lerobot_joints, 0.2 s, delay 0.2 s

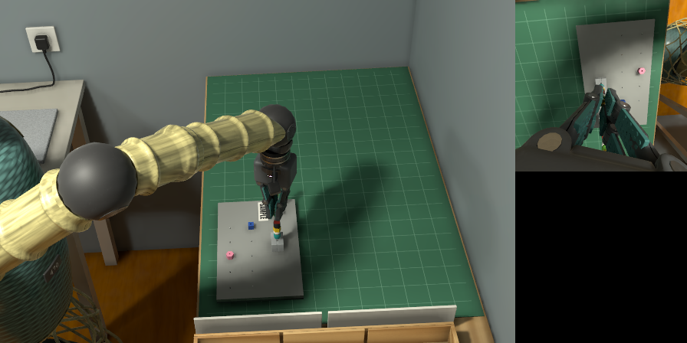R joints 131 -7 61 91 136 64 166, 600 294 138, -1 -1 -100, -100 0 1, 7. Torso joints 492. Camera 993 -807 1315, -27 69 -67, 94 33 -4
{"j1.pos": 131.1, "j2.pos": -7.0, "j3.pos": 61.2, "j4.pos": 91.2, "j5.pos": 136.3, "j6.pos": 63.9, "j7.pos": 165.8, "grip.pos": 6, "t1.pos": 492.3}

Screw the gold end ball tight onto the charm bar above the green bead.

{"j1.pos": 129.6, "j2.pos": -6.1, "j3.pos": 62.8, "j4.pos": 91.3, "j5.pos": 133.8, "j6.pos": 64.8, "j7.pos": 157.4, "grip.pos": 17, "t1.pos": 492.2}
